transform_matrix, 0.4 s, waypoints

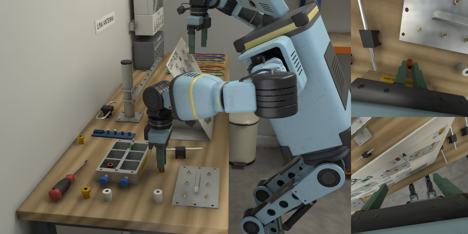R 379 52 1134, 0 0 -100, 0 -100 0, 110. L 286 546 912, 1 -1 -100, -28 96 -1, 15. Base. Camera -149 1353 1468, 40 -82 -41, -90 -43 -1
right matrix: 1.000 0.000 0.001 0.379 0.000 -1.000 0.000 0.052 0.001 0.000 -1.000 1.134; gripper: 0.110
left matrix: -0.961 -0.277 0.006 0.286 -0.277 0.961 -0.013 0.546 -0.002 -0.014 -1.000 0.912; gripper: 0.015
base: 0.000 0.000 0.000

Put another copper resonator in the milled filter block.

left matrix: -0.961 -0.277 0.006 0.292 -0.277 0.961 -0.013 0.547 -0.002 -0.014 -1.000 0.951; gripper: 0.000
